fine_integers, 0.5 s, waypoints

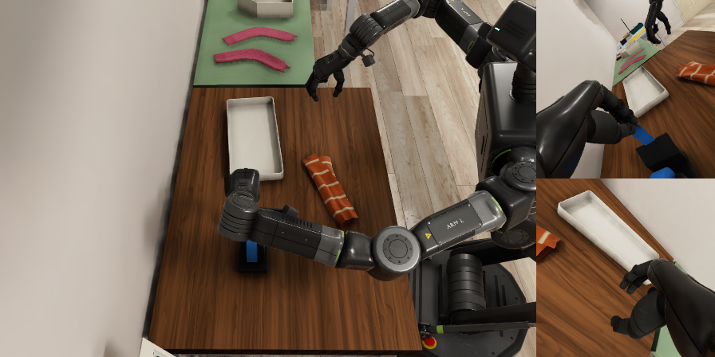R 519 -199 109, 0 -1 -100, 94 35 -1, 44, tips 14 17 124, 24 77 125, 6 76 125, -10 40 66, -21 39 60. L 635 265 152, 8 -40 -91, -18 89 -41, 0, tips 15 -39 126, 24 -48 125, 7 -48 126, -10 -43 56, -22 -42 51. Base. Camera 421 1033 1078, 15 -66 -74, -98 -21 -1
51938,-19935,10878,17922,25800,-139,4439,1449,1707,12414,2375,7651,12497,647,7640,12539,-1021,4006,6621,-2130,3911,5953,63531,26487,15234,-2962,30143,-6475,0,1475,-3923,12552,2425,-4804,12484,707,-4847,12648,-999,-4322,5573,-2182,-4166,5105,0,0,0

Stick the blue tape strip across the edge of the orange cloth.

51930,-19927,10887,17914,25793,-112,4458,1453,1707,12413,2383,7723,12491,653,7702,12541,-1028,4017,6547,-2097,3903,5959,63583,26391,16223,-2964,30144,-6477,0,1578,-5420,11989,2201,-4229,12244,557,-4053,12227,-1011,-4351,5550,-2119,-4089,5140,-16,-4,-1
